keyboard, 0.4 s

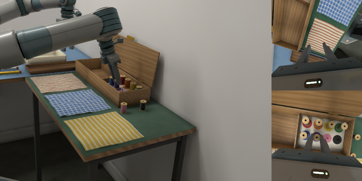R -54 545 1482, 29 94 18, 52 0 -85, 28. L -340 428 1623, 0 100 0, -48 0 -88, 54. Base. Camera 1382, 3 37 93, 100 -8 0

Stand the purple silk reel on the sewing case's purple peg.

R> f2 x3
